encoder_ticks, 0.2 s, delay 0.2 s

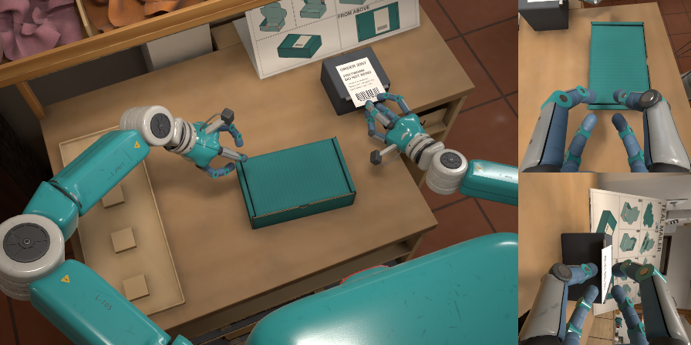R joints 22 49 -48 115 -29 -42 128, 535 -215 81, 96 25 -16, 29 -68 67, 27, tips 0 -21 123, 20 0 123, 0 20 123, -20 0 123. L joints 89 58 -91 94 -46 49 -105, 486 115 159, -5 -64 -77, -75 -49 45, 32, tips 0 23 123, 22 0 123, 0 -22 123, -22 0 123. Torso joints 466. Base. Camera -56 225 1168, 43 -13 -89, -33 -94 -2
2304,2605,1504,3360,1713,1568,3506,27,0,-21,123,20,0,123,0,20,123,-20,0,123,3062,2708,1014,3116,1526,2601,850,32,0,23,123,22,0,123,0,-22,123,-22,0,123,466,0,0,2048

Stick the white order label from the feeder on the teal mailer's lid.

2313,2585,1512,3315,1698,1596,3513,28,0,-21,123,20,0,122,0,20,122,-20,0,122,3062,2708,1014,3116,1526,2601,850,32,0,23,123,23,0,123,0,-22,123,-22,0,123,466,0,0,2048
